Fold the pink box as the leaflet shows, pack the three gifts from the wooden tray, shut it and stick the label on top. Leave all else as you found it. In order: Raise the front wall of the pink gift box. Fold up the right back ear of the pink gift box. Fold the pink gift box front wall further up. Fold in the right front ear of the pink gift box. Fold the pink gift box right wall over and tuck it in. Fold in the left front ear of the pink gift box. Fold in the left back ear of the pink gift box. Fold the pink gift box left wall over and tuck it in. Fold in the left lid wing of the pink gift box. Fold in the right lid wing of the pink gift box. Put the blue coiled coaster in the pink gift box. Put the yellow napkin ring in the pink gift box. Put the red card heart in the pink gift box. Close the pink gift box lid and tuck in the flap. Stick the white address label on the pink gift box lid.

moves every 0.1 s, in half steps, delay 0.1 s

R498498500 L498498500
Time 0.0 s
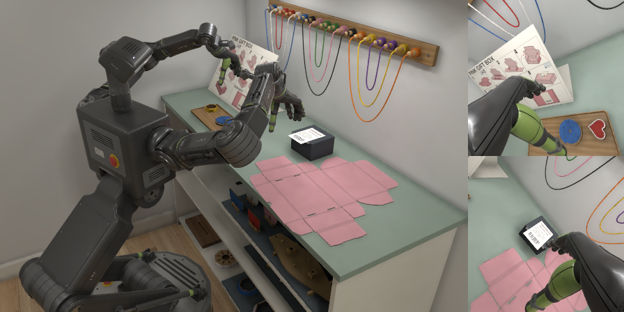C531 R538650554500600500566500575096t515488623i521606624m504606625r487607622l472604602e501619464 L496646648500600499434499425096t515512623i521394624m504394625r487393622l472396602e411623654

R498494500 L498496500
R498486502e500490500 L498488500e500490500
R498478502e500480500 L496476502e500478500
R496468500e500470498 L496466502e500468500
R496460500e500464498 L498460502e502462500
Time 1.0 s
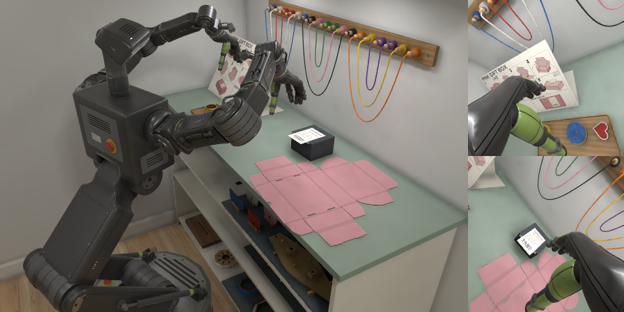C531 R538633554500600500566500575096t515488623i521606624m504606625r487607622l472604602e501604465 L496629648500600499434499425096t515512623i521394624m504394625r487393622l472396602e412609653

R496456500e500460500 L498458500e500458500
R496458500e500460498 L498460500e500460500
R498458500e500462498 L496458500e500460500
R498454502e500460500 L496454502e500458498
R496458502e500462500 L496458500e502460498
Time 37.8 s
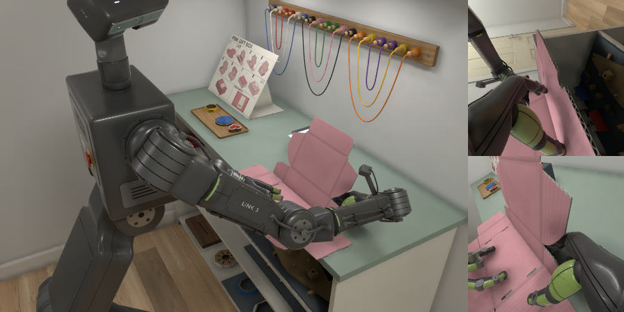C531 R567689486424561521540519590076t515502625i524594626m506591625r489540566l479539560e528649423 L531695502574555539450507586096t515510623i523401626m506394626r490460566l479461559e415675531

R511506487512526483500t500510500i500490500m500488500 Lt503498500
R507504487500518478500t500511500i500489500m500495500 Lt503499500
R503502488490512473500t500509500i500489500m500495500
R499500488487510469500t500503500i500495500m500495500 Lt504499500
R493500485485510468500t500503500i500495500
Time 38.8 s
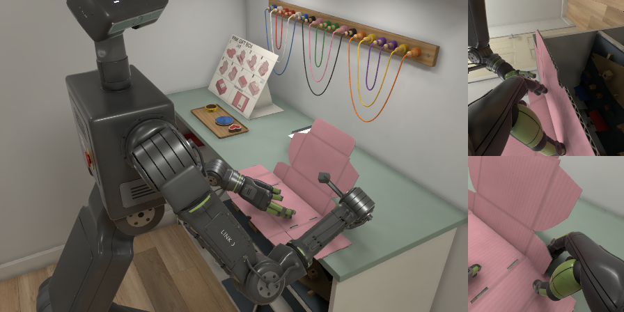C531 R567691478469591529568500573035t515521625i524572626m506571625r490540566l479539560e509665402 L531695502574555539450507586096t515509623i523401626m506394626r490460566l479461559e415675531

R443482513498516480500t500501500i500497499m501500500r499500500l500499500
R447482527508516481500i500499500m500501501l500500501
R454486538512516483500m500502501r500500502
R465490547513512485500i500501500
R479496554511508485500
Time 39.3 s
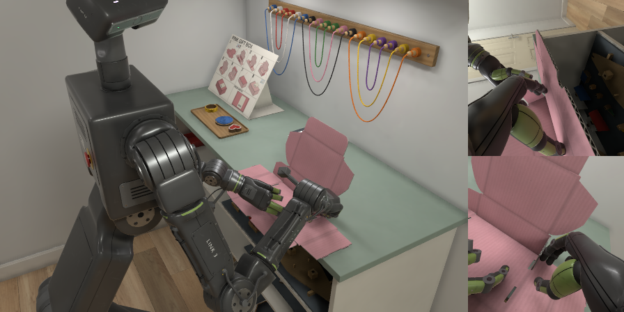C531 R554687482491594532578486561030t515525624i523569625m506570625r490540566l479539560e494672399 L531695502574555539450507586096t515509623i523401626m506394626r490460566l479461559e415675531

R493506558509504485500
R501510548509500487500i501501501
R502506526
R500496498500500502500i501502501 L494500503i504507502
R501484470493496509500 L488466503
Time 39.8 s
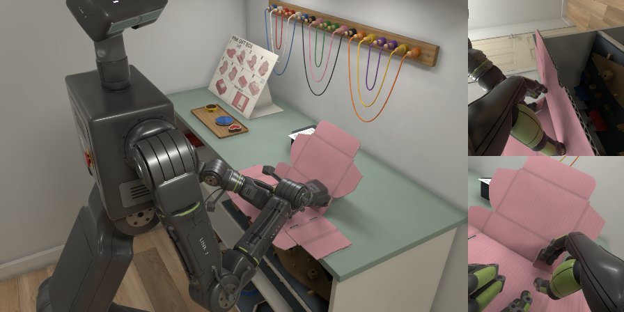C531 R552688495503591540577472557031t515524625i524569626m506570625r490540566l479539560e487675406 L531695502574555539450507586096t515509623i523400626m506394626r490460566l479461559e415675531

R508480455489492513500i500501500 L484440504498496504500t502498501i503508502m501502500
R519482452487486513500 L480444504484488500500t498501501i499497499
R525482452487482509500t500499500m500501500 L473466506474482502500t497499501i497493498m500504499
R526482454487478505500e553472475 L471484507470480501500t497500501i497492498m500503500
R522476460488476499500t500497500i500502500m500503500 L469492509468478499500t498496501i498498499m500505500
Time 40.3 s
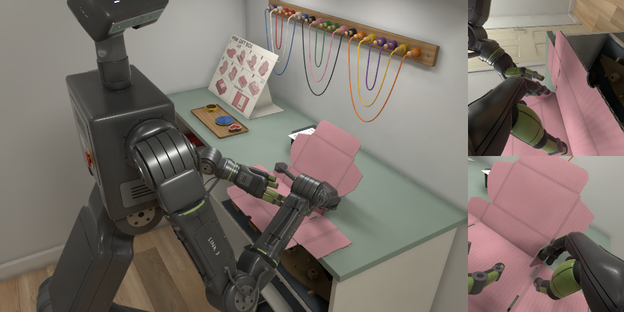C531 R556684484491595531574485566031t515524625i524570626m506570625r490540566l479539560e498670399 L526685503570561538443514581093t517509624i526404627m507397625r490460566l479461559e412676529

R505460468491472491500 L469494511468478499500t499492502i499500500m500502501
R490452473493470487500t500495500i500504500m500504500 L471492511468478499500t500498500i500500499m500502500
R486458481493470485500 L471494509470480501500t500498500i500502500m500504500e464498475
R487468491493468485500t500493500i500507500m500506500 L471496509470480501500t500501499e466496477
R488476501493468485500m500505500 L473496511470478499500t500499499i500504500m500505500e466496479
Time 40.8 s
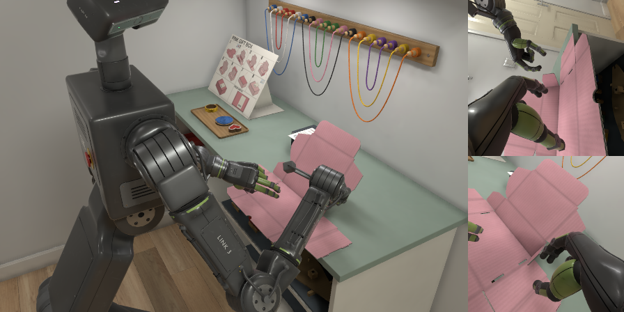C531 R557675475492598520552486584040t515519625i524574626m506574625r490540566l479539560e508663391 L518684505563571531429536560087t515503625i524402626m506401625r490460566l479461559e401676519

R489484509493468485500t500493500i500507500m500507500 L471496511468478499500t500498500m500505500e466494481
R488492519493468487500t500494500i500506500m500506500 L471494511468480501500t500497500m500505500e465492483
R488496525493468487500t500493500i500507500m500507500 L471496509470480501500t500496500i500503500m500505500e468490481
R488498525495468487500t500493500i499506500m500507500 L471496511470478499500i500503500m500504500e467490483
R488500523495468487500t500492500i499507500m500508500 L471496511468480499500t500492500i500503500m500505500e467490483
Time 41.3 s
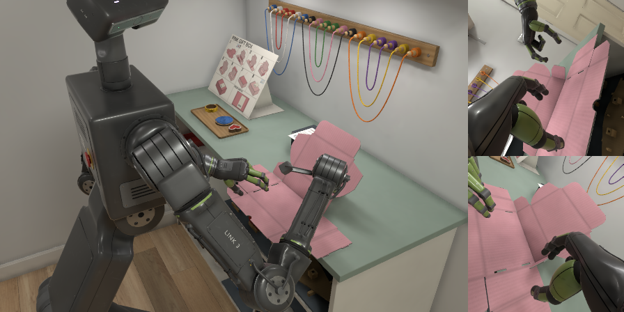C531 R555671478501599513522487597059t515510625i524584626m506584625r490540566l479539560e514659392 L511683508557579521419550532077t515500625i524406626m506409625r490460566l479461559e391674514

R490500525493466487500t500493500i500507500m500507500 L471494511468480501500t500497500i500503500e469490483
R490500525493466487500t500492500i500509500m500508500 L471496511468478501500t500497500i500508500m500505500e470488481
R490500523495468487500t500493500m500506500 L471496511470478501500t500497500i500503500e470486481
R490502523495468487500t500491500i500508500m500509500 L471496511470480501500t500492500i500503500m500505500e469486487
R490502523493468487500m500506500 L471496509470480499500t500497500i500503500e471486491
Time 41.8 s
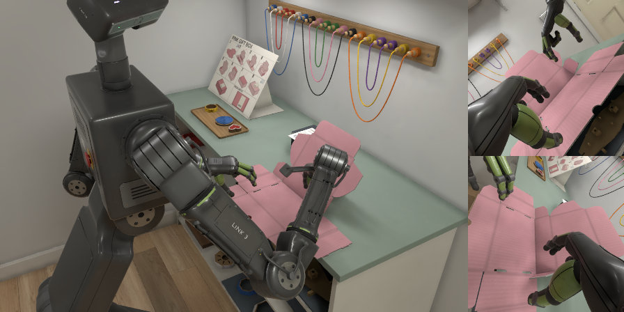C531 R552672484509599509490492599083t515498625i524597626m506596625r490540566l479539560e519656397 L503683510555583508416555499064t515494625i524414626m506416625r490460566l479461559e383671509

R488502523493468487500t500493499i500507499m500508500 L475498510474482500500t500497500e475488488
R490500523495468485500t500495499 L485498505486490501500t500497500i500503500e487492489
R492500517495474487500i500503499m500504500 L496498502i500501500m500502500e497498494
R495498510497486494500 L500500500500500500500t500486498i500506499m500508498r500500498l500499499
R498498504500496500500 Lt500498500i500501500m500502500r500501500l500500501
